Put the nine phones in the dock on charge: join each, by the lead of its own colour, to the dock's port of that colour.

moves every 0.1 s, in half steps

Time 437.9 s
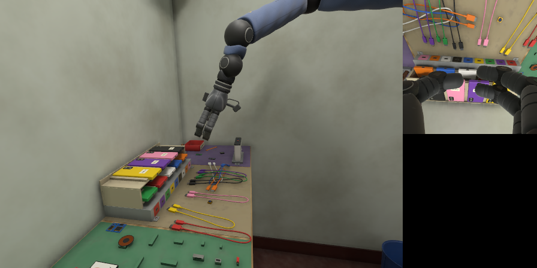C513 R499543429460591509479500402018t500479659i515519660m485519660e613416476

R501498498
R499502497
R490516492499500497500
R483536484499500491500
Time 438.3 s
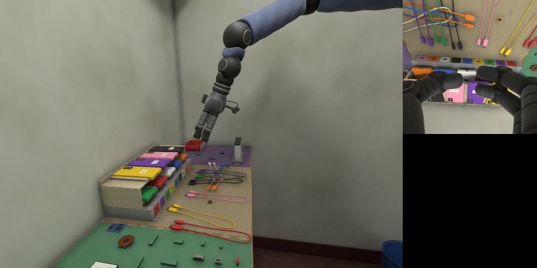C513 R497546428462592508479500402018t500479659i515519660m485519660e611417476

R472560478497500486500e438536468
R464574472496500483500e426544459
R461580469497500481500e420556452
R461582469497500481500e419558445
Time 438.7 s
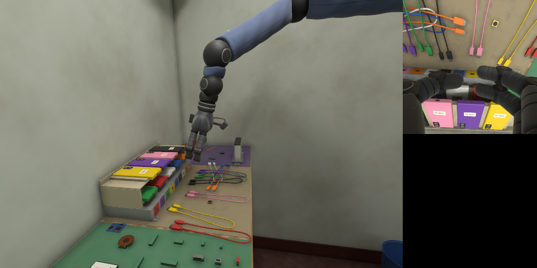C513 R489564423475597505479500402018t500479659i515519660m485519660e595426467

R462580471498500484500
R466576473497500486500
R476564479498500488500
R486548486500500494500
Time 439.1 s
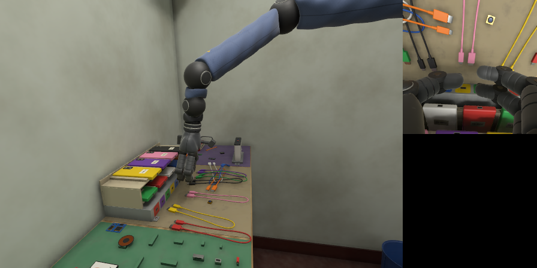C513 R483580418486599503479500402018t500479659i515519660m485519660e581438456

R495524491501500498500
hold
hold
hold
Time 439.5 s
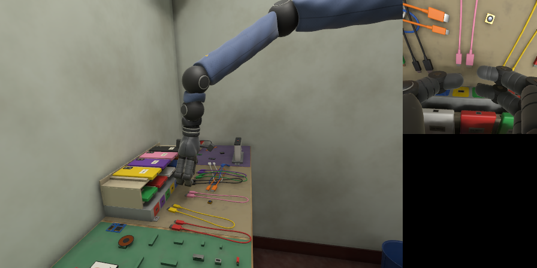C513 R482582417486599503479500402018t500479659i515519660m485519660e579441454

R509522495508502497500e478514476
R518546494514504493500e463526459
R519554491516506492500e462534456
R516548492514504493500e467534460
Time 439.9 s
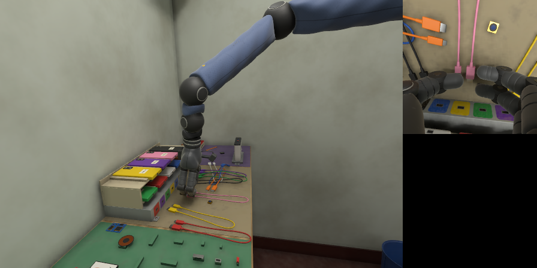C513 R486592417492599512476510403018t500479659i515519660m485519660e574444448

R510536496508502497500e478530474
R508526497
R504512500503500499500
hold
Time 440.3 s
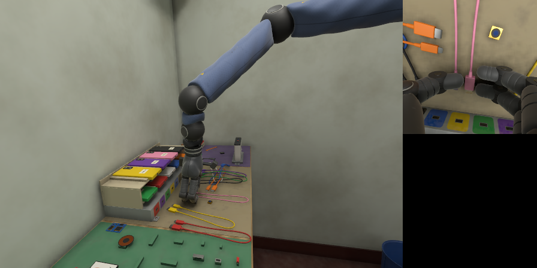C513 R487597417493599515476513404018t500479658i515519660m485519660e571448445

hold
Rt500505500i500495500m500495500
hold
Ri500495500m500495500
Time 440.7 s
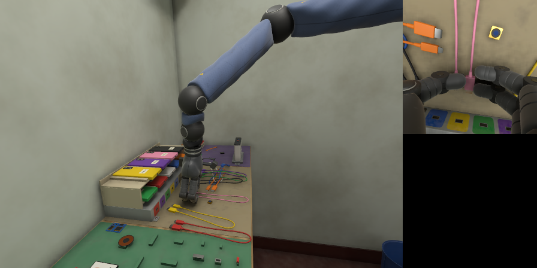C513 R487597417493599515476513404010t500483658i515515660m485516660e571448444

Rt500503501i500495500m500495500
Rt500498501i500495500m500499500
Ri500495500m500500499
Ri500495500
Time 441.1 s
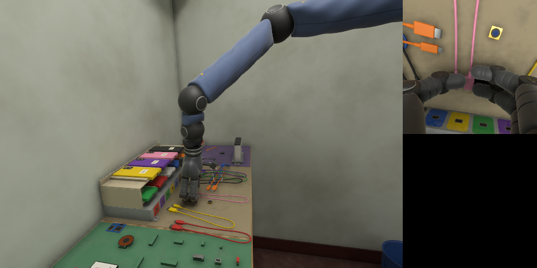C513 R487597417493599515476513404007t500483658i515510660m485515660e571448444

Rt500501500i500500499m500498499
Rt500505498i500498498m500495498
Rt500508497i500496497m500493497
R501490498t500508496i500495497m500492496
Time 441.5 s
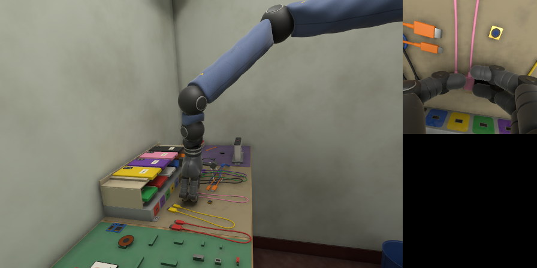C513 R487597417493599515476513404006t500483658i515510659m485515660e571448444

R501476498t500508496
R499464497i500494497m500491496
R502458496
R502466496t500509495
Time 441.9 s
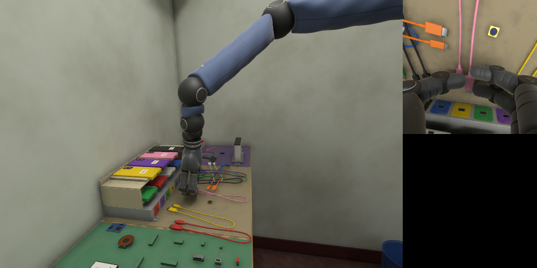C513 R487590417493599515476513404006t500483658i515509660m485515660e572444446

hold
hold
hold
R501488498499502502500
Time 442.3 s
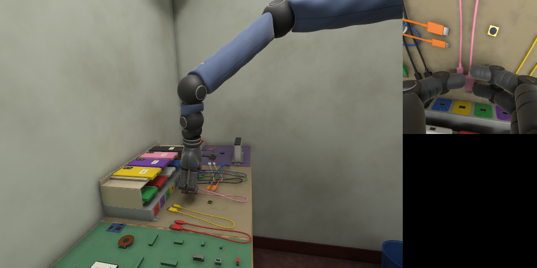C513 R486589417493599515476513404006t500483658i515509660m485515660e572443446

R503478499500502506500
R503468499501502509500e522494526
R503460499500504511500e529504536
R502448501499504513500e533496540
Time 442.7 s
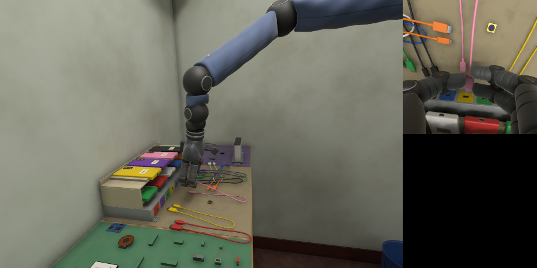C513 R487582417486598515473511404006t500483659i515509660m485515660e577441451

R502438501499506517500e533476535
R502428501500508520500
R501416503500508520500
R500408504502512520500i500495498
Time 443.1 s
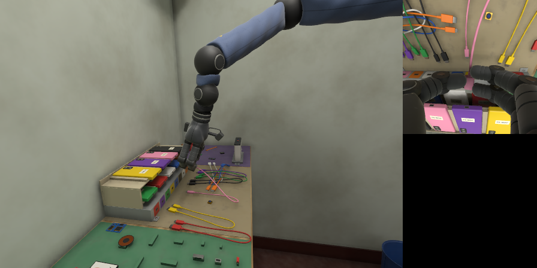C513 R486565418473595517466507406006t500483658i515509660m485515660e586433460

R499400508503514523500e536450523
R499386508503518523500e537442520
R498378510505520524500e533442514
R495378511506522522500e523440501
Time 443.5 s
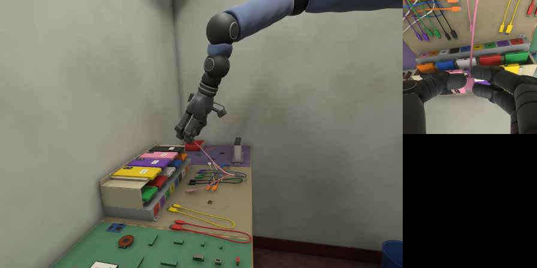C513 R486540421459588525452502413006t500484658i515510660m485515661e594420464

R493376512507524520500e516438492
R492376514510526517500e507436479
R494376515511526515500e502428468
R500386511510528513500e499420456
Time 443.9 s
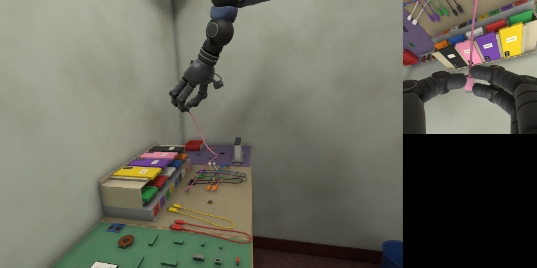C513 R484513425454580539436500423006t500484658i515510660m485515661e597404460

R509394510509528510500e496426453
R517404507508530506500e493438454
R526414506508530506500e493422439
R537424500509530504500e498400417
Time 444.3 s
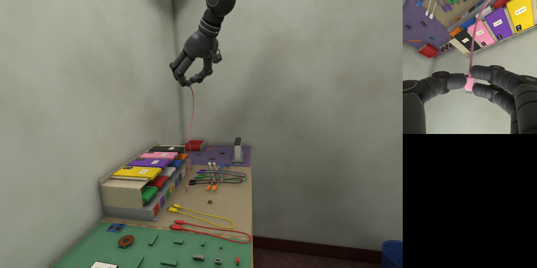C513 R489492428459575552421499439006t500484658i515510660m485515661e597386449

R548430494507532503500e503394404
R556444484506530502500e505404400
R561458478506528500500e504412396
R565474473505526498500e502424397
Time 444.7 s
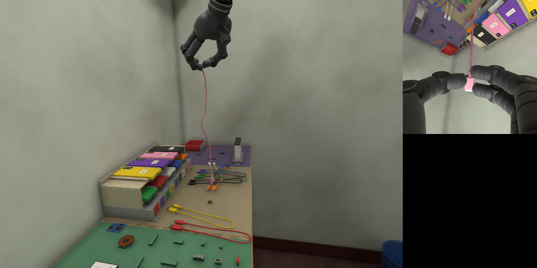C513 R501481424469571563410499457006t500484658i515510660m485515661e599364427

R564484470503524499500e505432398
R565492469503520499500e508438397
R566502467501516498500e507456416
R562508465499514497500e499478450
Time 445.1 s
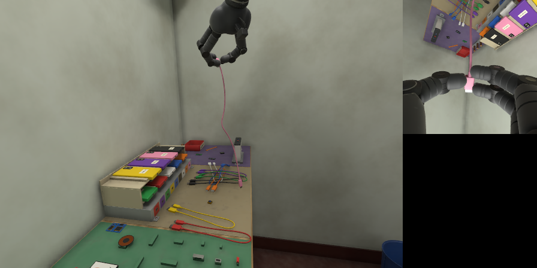C513 R516481417478570568405499470006t500484658i515510660m485515661e602349406

R552512468499512497500e493496475
R540512471499510497500
R531514472
R521510474501504498500e487502479
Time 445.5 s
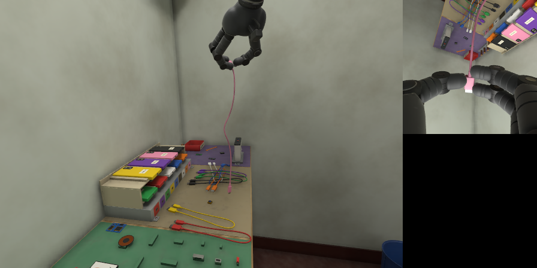C513 R524484412482571568403499475006t500484658i515510660m485515661e601348401

R511508479e491496470
R507504483e494498478
R504500491e496502494
Re498504504
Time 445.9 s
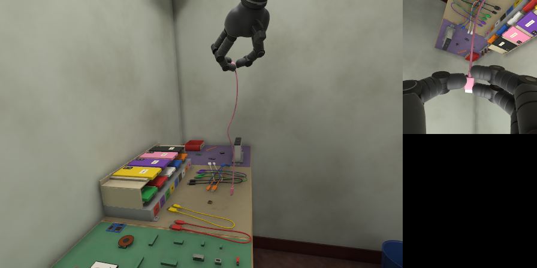C513 R525485409483570569403500476006t500484658i515510660m485515661e600347396

hold
hold
hold
hold
